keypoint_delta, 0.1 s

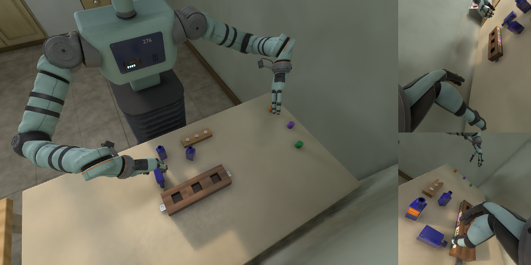R -144 596 236, 7 99 9, 98 -8 20, 36, tips 13 14 105, 21 62 106, 6 63 106. L 296 522 474, 21 92 -33, 33 26 91, 81, tips 13 10 103, 18 -89 104, 3 -90 105. Base. Camera 724, 1 83 55, 100 -1 0

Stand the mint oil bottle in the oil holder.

R529525448456484552475490568t500495499i499507499m500506499 L501500500499501499499501500t500500500i500500500m500500500 B500500500
